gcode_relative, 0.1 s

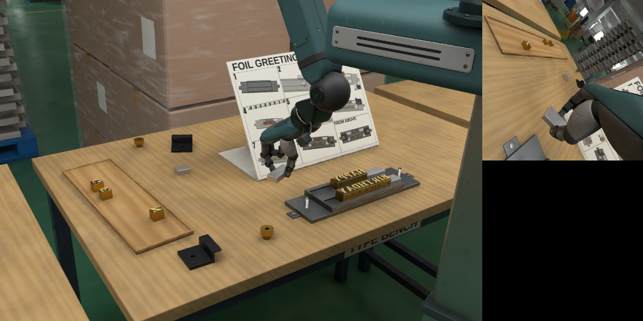R 369 -35 941, 2 -18 -98, 99 10 1, 11, tips 15 28 124, 16 65 125, 6 44 67. Base. Camera -253 787 1450, 60 -67 -43, -74 -67 1

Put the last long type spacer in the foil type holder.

G91 G1 X-12.9 Y-20.7 Z-1.9 A0.1 B0.4 C-4.9 S0.0
